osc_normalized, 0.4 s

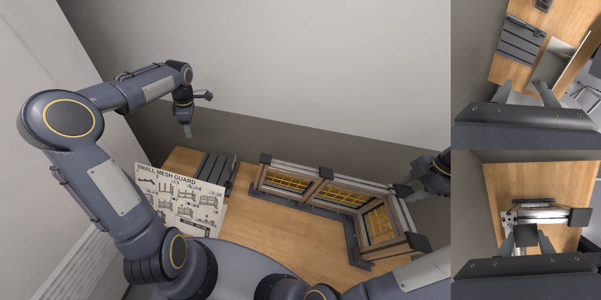R 467 -467 349, -1 1 -100, -100 -7 1, 47. L 475 311 401, 0 0 -100, -95 -32 0, 60. Base. Camera 47 24 838, 63 20 -75, 31 -95 0

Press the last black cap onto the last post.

[0.233, -0.126, -0.150, 0.002, -0.001, -0.090, 0.32, 0.002, -0.002, 0.000, 0.000, 0.000, 0.000, -0.09, 0.000, 0.000, 0.000]
